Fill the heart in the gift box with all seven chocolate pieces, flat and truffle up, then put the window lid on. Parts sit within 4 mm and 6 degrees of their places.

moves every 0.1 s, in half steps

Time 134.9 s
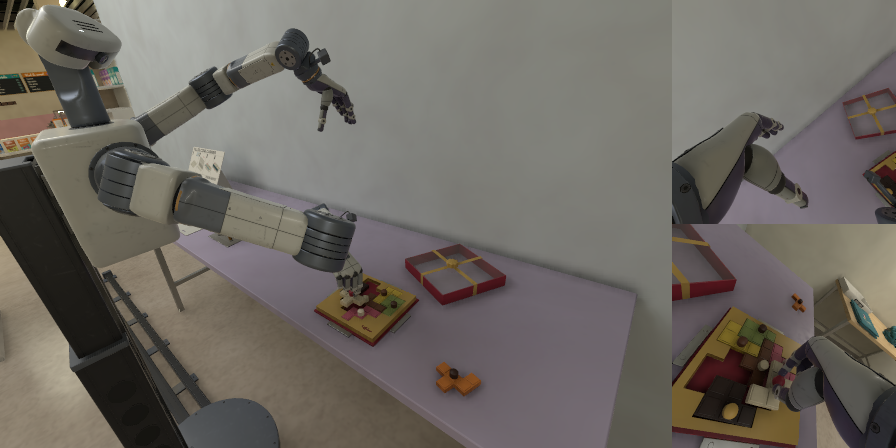C526 R494640432500600500559500419005t515532624i516559625m506545563r490543556l478541551e485567375 L496534488500600500422500437096t515512623i521394624m504394625r487393622l472396602e404502512

R500522500
R501520498
R500518500
R500516500
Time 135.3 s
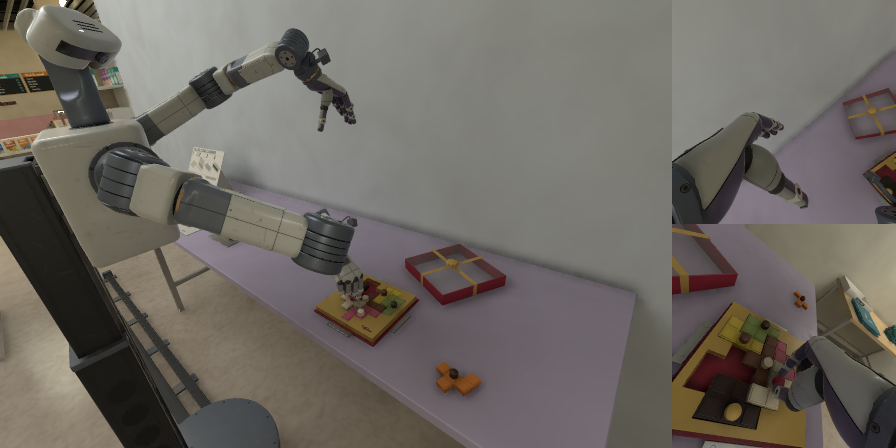C526 R494644432500600500558500419005t516532624i516559625m506545563r490543556l478541551e485569376 L496534488500600500422500437096t515512623i521394624m504394625r487393622l472396602e404502512

R500512500
R500508500
hold
hold
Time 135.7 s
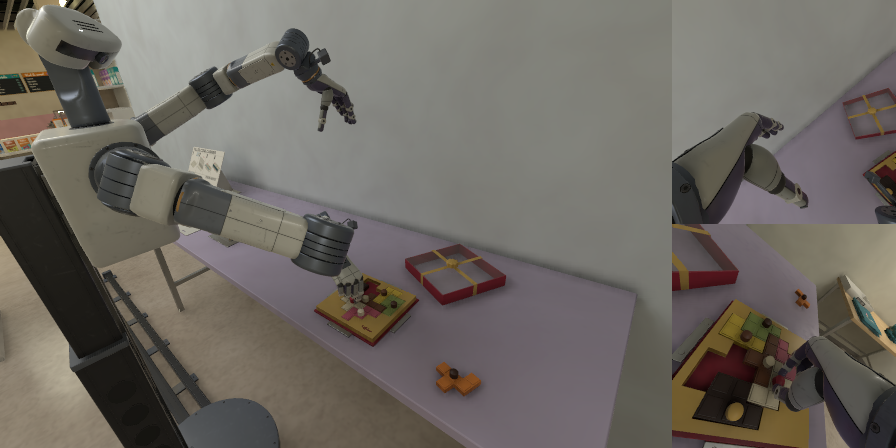C526 R494645432500600500558500419005t516532624i516559625m506545563r490543556l478541551e484569376 L496534488500600500422500437096t515512623i521394624m504394625r487393622l472396602e404502512

hold
Rt501506498i501495498
Rt499500500i500499500
Rt500498500i500502500
R500500500t500498500i500502500
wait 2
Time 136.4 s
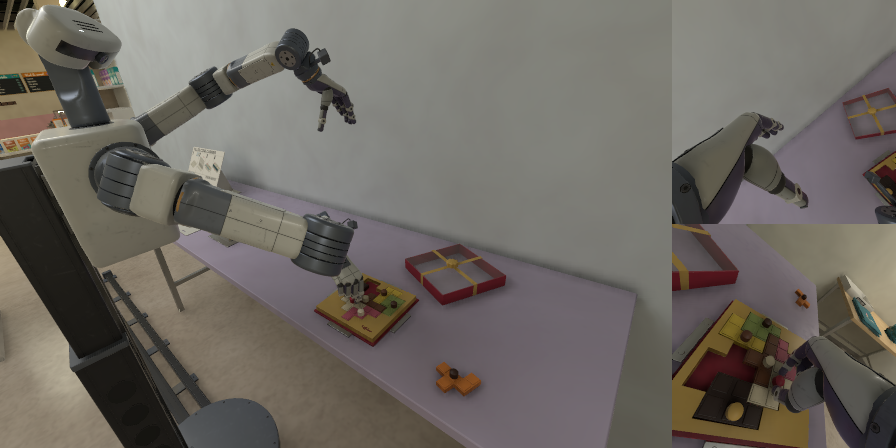C526 R494645432500600500558500419009t516530624i516562625m506545563r490543556l478541551e484569376 L496534488500600500422500437096t515512623i521394624m504394625r487393622l472396602e404502512

R500498500t500499500i499503500m500500502r500499501l500499501
R500490500t500498500i499504500m500501504r500500503l500499504
R501476498m500500505r500499504l500499503
R505460494m500498508r500497504l501499506
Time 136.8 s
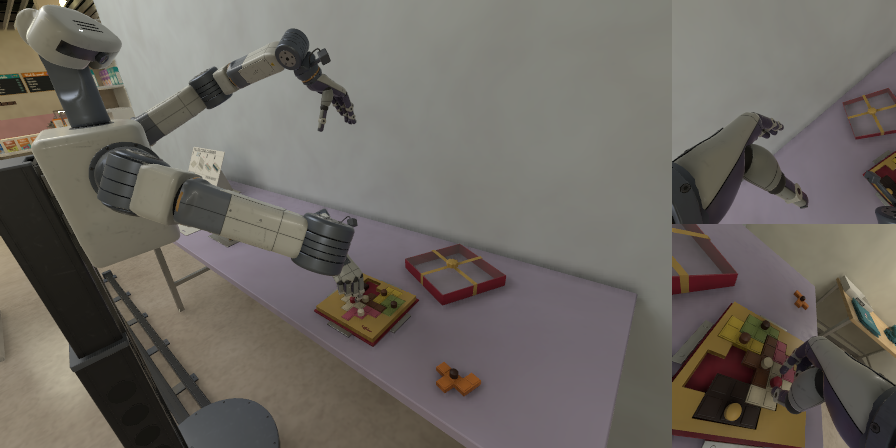C526 R494642432500600500558500419013t515528624i515566625m507545567r490542559l478540554e485569376 L496534488500600500422500437096t515512623i521394624m504394625r487393622l472396602e404502512

R520456473500504500500m500498506r500498506e509470471
R543462442500508500500m500500503l501499504e507462445
R565476416500510500500m500500502l500500502e501460428
R576488400500510500500m500500502r500500502e493462418
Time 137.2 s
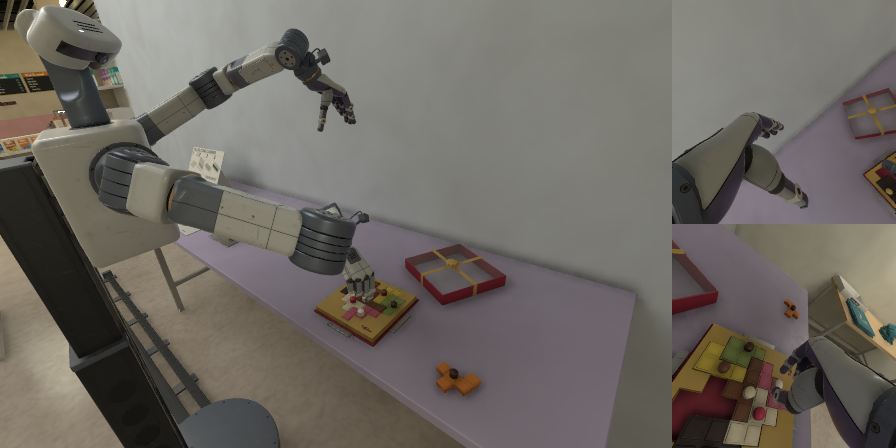C526 R503636421500600500554500416012t515528624i515566625m507544572r490540565l479539559e486562366 L496534489500600500422500437096t515512623i521394624m504394625r487393622l472396602e404502512

R580496395500512500500l500500501e489466423
R582498394500512500500e485468427
R581500398500512500500e485472437
R579500397498510499500e484472445
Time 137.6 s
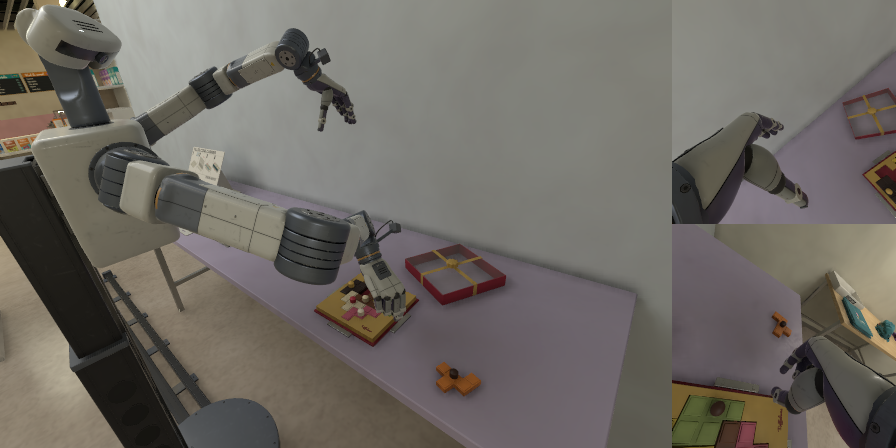C526 R519636400499600500547500412012t515528624i515566625m507543574r490540566l478539560e483556352 L496534488500600500422500437096t515512623i521394624m504394625r487393622l472396602e404502512

R579500397498512499500
R580500395500512500500
R579502397500512500500
R575508401500510500500
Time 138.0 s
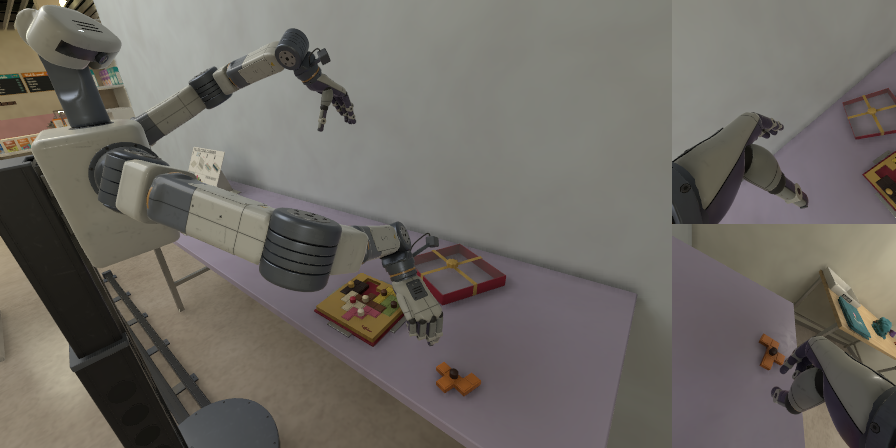C526 R534636380499600500540500409012t515528624i515566625m507543574r490540566l478539560e480552344 L496534488500600500422500437096t515512623i521394624m504394625r487393622l472396602e404502512

R566514415498510499500
R554522433500508497500
R534526456
R516524477
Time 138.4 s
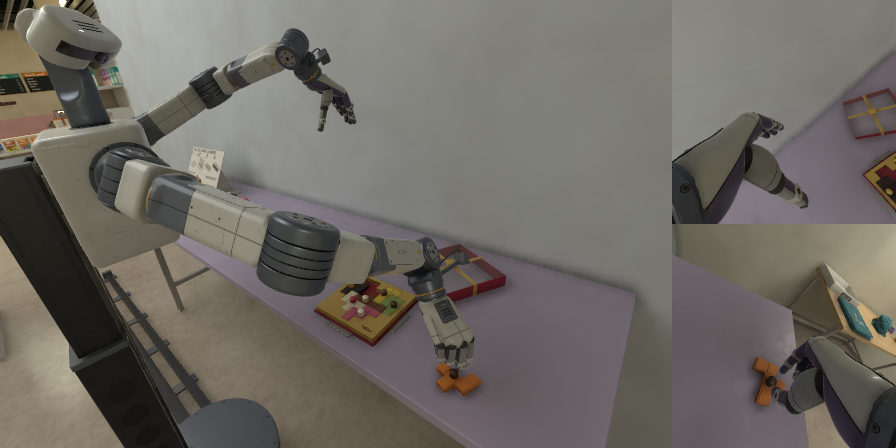C526 R544640368500600500536500407012t515528624i515566625m507543574r490540566l478539560e479553343 L496534488500600500422500437096t515512623i521394624m504394625r487393622l472396602e404502512

R506516492
hold
hold
hold
R496508499500502500500
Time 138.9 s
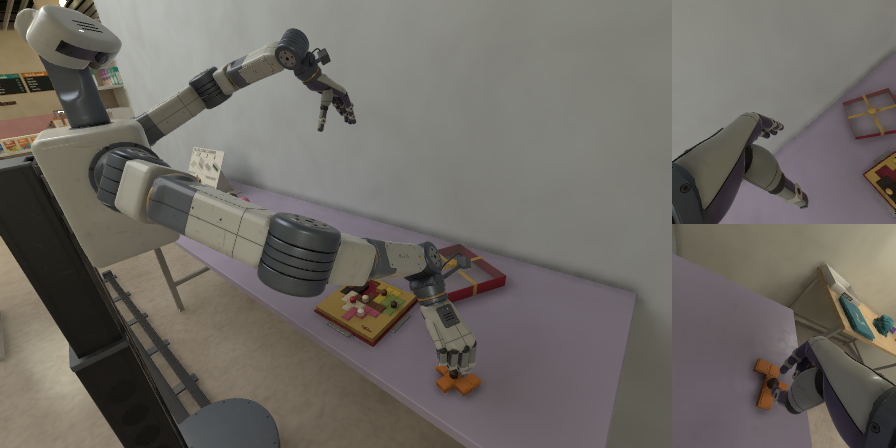C526 R544642368500600500537500407012t515528624i515566625m507543574r490540566l478539560e480554344 L496534488500600500422500437096t515512623i521394624m504394625r487393622l472396602e404502512

R494516498
R494524498
R498524499t500503500i500496500
R500520500e505502509
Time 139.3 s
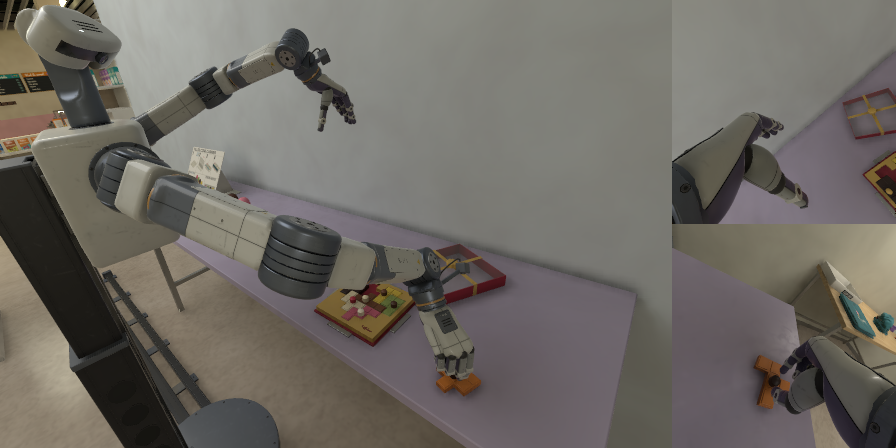C526 R544646367500600500536500407012t515528624i515565625m507543574r490540566l478539560e480556345 L496534488500600500422500437096t515512623i521394624m504394625r487393622l472396602e404502512

R500514500i500496500
Rt499503500i500496500
R499502502i500496500
Rt499503500i500498500
